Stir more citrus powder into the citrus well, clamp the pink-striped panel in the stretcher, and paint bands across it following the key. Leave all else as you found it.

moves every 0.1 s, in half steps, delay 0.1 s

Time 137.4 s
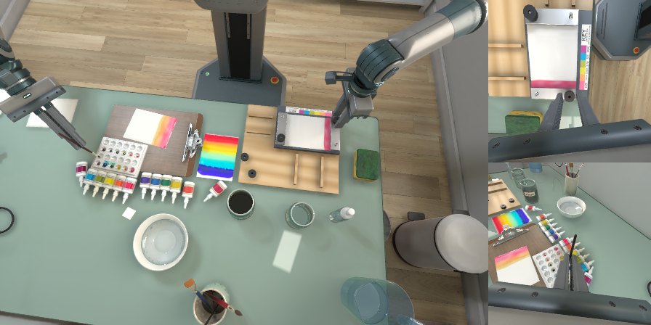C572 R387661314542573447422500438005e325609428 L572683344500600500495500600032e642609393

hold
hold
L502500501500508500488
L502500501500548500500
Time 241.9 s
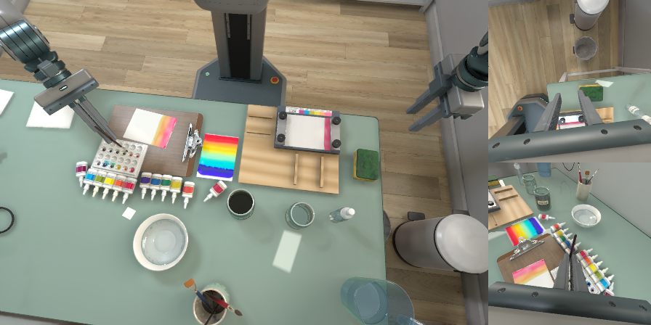C572 R408660318542574447422500438005e328604421 L610653328500600500491500400040e646596404

hold
R499502502
hold
hold
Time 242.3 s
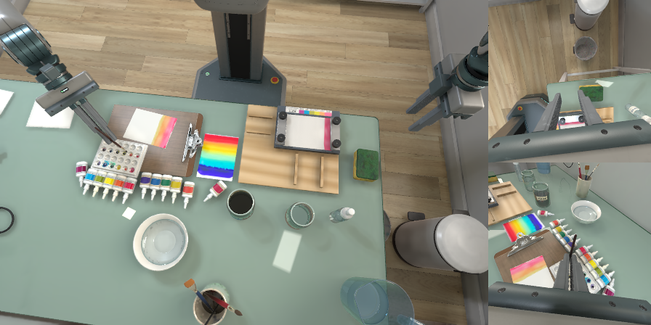C572 R407662318541574447422500438005e327605421 L610653328500600500491500400040e646596404

R499498502
hold
R497504503
R499514504498500499500
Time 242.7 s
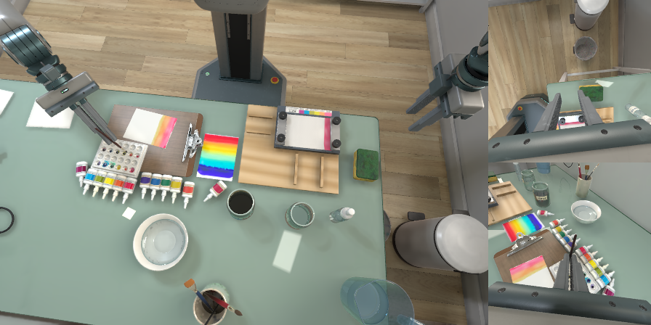C572 R407662318541574447422500438005e327605421 L610653328500600500491500400040e646596404

R499522504497500497500
R499526504
R497524503
R497520503
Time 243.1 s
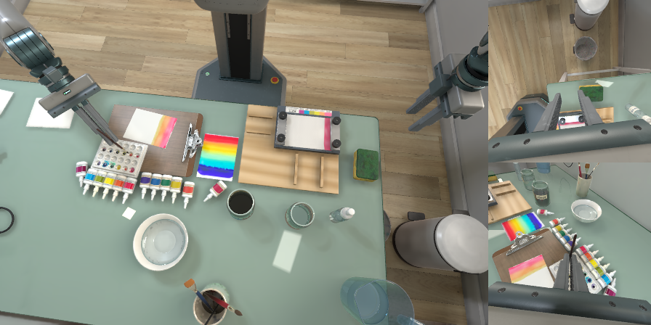C572 R407666319542573447422500438005e327607422 L610653328500600500491500400040e646596404

R500514503
hold
hold
hold
